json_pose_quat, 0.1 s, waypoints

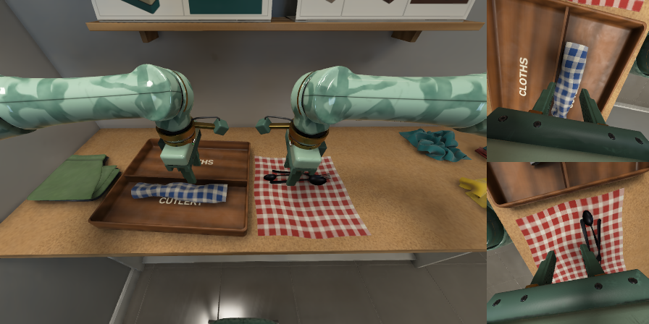R 466 -119 948, 11 1 -99, 99 -5 11, 45. L 473 129 948, 10 0 -99, -99 5 -10, 45. Base. Head 0 46. Camera 194 0 1266, 70 0 -72, 0 -100 0
{"right": {"position": [0.466, -0.119, 0.948], "rotation": [0.034, 0.725, 0.687, 0.043], "gripper": 0.045}, "left": {"position": [0.473, 0.129, 0.948], "rotation": [0.038, -0.689, 0.723, -0.033], "gripper": 0.045}, "base": [0.000, 0.000, 0.000], "head": [0.001, 0.799]}

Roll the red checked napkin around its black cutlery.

{"right": {"position": [0.465, -0.119, 0.949], "rotation": [0.032, 0.726, 0.685, 0.049]}, "left": {"position": [0.473, 0.130, 0.947], "rotation": [0.040, -0.687, 0.724, -0.040]}, "base": [-0.001, -0.103, -0.003], "head": [0.006, 0.790]}
